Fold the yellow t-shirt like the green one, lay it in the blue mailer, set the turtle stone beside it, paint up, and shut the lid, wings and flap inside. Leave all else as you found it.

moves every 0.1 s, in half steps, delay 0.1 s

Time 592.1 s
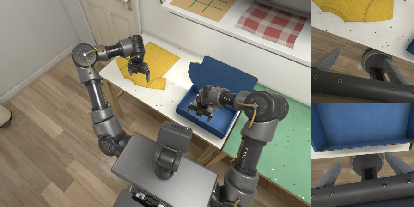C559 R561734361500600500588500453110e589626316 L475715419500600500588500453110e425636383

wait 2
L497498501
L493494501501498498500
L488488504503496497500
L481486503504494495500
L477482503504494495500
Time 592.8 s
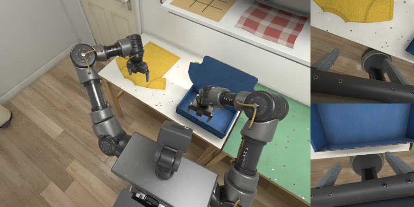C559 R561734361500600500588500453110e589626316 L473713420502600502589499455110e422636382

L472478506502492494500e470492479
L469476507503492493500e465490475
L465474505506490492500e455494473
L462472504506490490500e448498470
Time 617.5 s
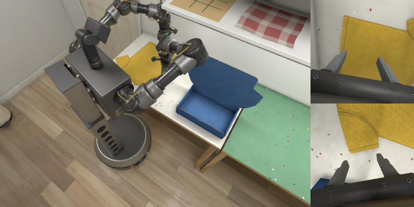C559 R516745446500600500512500599064e546647401 L522736512508599492437499423069e455656508

R498522506500498500491 L562530487496500494493
R498524506 L557532487494500493500
R498524504500500500492 L551532491494498493492
R499526502500500500500 L542534492497498492500
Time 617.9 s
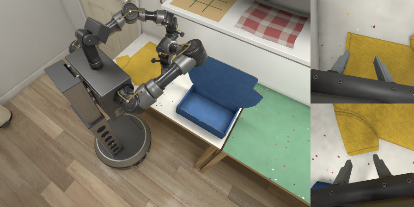C559 R516751447500600500512500599045e546651403 L536743509513598488437499423052e464665500

R499526502500500500493 L536536491497500492493e518534482
R500524500 L529536493496500494500
R500524500 L523536497496500494494
R500526500 L517538496496498494500
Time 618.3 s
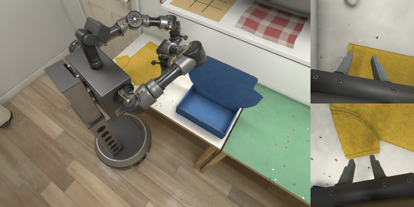C559 R516755447500600499512501599038e547655405 L542749508517598486437500422040e468673496

R500530500 L512536498496498494500
R500530500e500518511 L504538500
R499528502 L502542501499500497500
R498528499 L500546500
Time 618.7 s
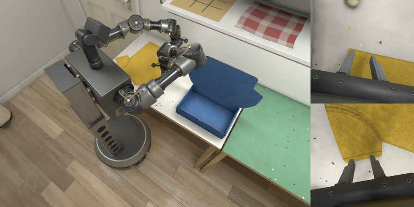C559 R516761447500600499512501599038e547659407 L544757507520597484437500422039e468679498

R498526499 L500546500
R500520500500498500500 L500534500
R500514500 L500520500
R500508500 L500508500
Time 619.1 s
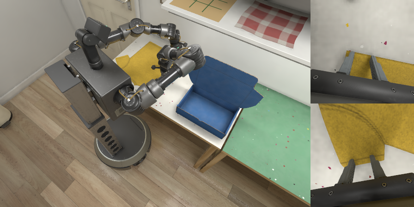C559 R516766447500600499511501599038e548662409 L544766507520597484437500422039e468684498

R500506500 L500506500500500500497
L500504500500500500496
L500504500500500500509
hold
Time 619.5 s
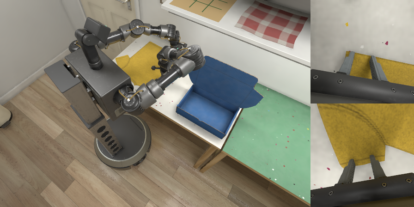C559 R516767447500600500511500599038e548663409 L544766507520597484437500422035e468685498

hold
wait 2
R500506500500500500497 L500504500499500502496
hold
R501506498500500500497
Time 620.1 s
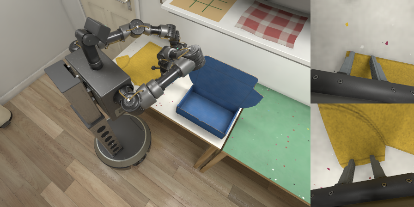C559 R515767448500600500511500599035e548663409 L544766507520597484437500422034e469685497

hold
R501506498499500502497 L500504500500500500496
hold
hold
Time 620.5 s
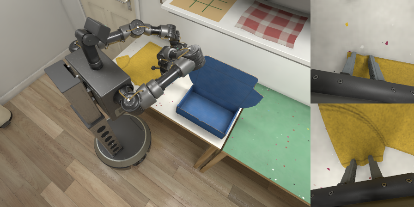C559 R515767447500600500511500599030e548663408 L544766507520597484437500422030e469685497

R500506500
R500506500500500500497 L500504500500500500496
hold
hold
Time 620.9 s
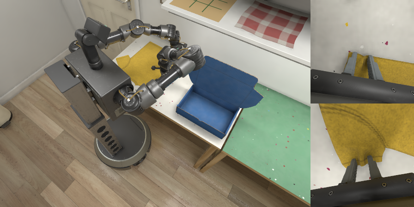C559 R515767448500600500511500599027e548663409 L544766507520597484437500422027e469685498

hold
R501506498500500500496 L500504500500500500496
hold
R501506498499500502497
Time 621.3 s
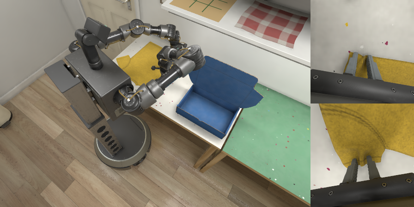C559 R515767447500600500511500599021e548663409 L544766507521597484437501422023e468685498

hold
R500506500500500500497 L500504500499500502496
hold
hold
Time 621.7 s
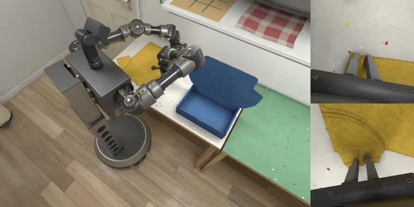C559 R515767447500600500511500599018e548663408 L544766507520597484437500422019e469685497

hold
R500506500499500502497 L500504500500500500496
hold
hold
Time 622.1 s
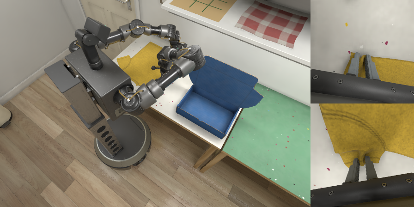C559 R515767448500600500511500599016e548663408 L544766507520597484437500422015e469685497

hold
R501506498500500500496 L499504502500500500496
hold
R501506498498500499497
L502504501
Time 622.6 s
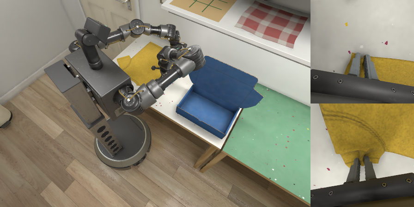C559 R515767447500600500511500599010e548663409 L544766507520597484437500422012e468685498

R500506500499500502497 L502504501500500500497
hold
R501506498500500500503
hold
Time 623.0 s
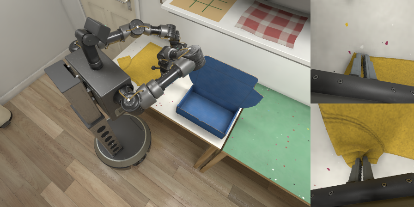C559 R515767448500600500511500599006e548663408 L544766507520597484437500422008e469685497

R501506498500500500497 L499504502500500500497
R501506498499500502497
L500504500499500502503
R500506500498500499503
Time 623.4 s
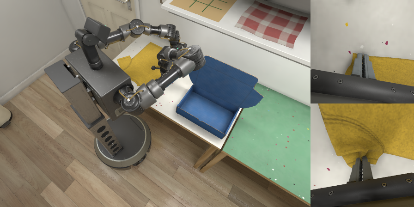C559 R515767447500600500511500599004e548663408 L544766507520597484437500422004e469685497

L500504500500500500500
hold
hold
hold
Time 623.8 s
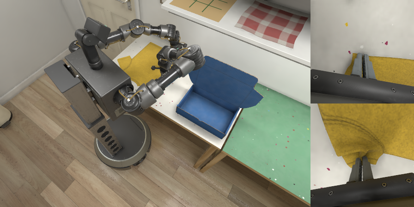C559 R515767448501600500511500599005e548663409 L544766507520597484437500422004e469685498

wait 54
R501496498 L500500500
R500486500 L499494502
R497478501499502502500 L499490502
R495472502501506503500 L497486501499500497500
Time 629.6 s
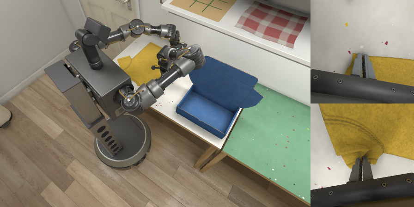C559 R515764448500600500512500599005e548661408 L544765507520597484437500422004e468684498

R492470503501510503500 L497484501497500497500
R491468505499512502500 L497484503497500497500
R490468509499514502500 L494486504497500497500
R487468510499514502500e489474500 L494486504497500497500
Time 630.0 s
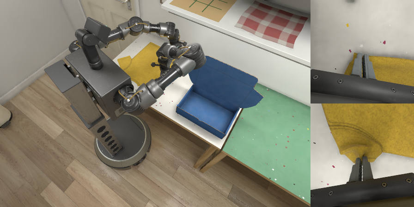C559 R514758449499600500520500598005e547657407 L543762508522596482437500422004e466681502

R485468511499516502500e488476502 L491484505497498497500
R481468514501516503500e488478504 L491484505498500495500
R480468518501516503500 L488484508496500494500
R477468519499518502500 L488484508495500496500
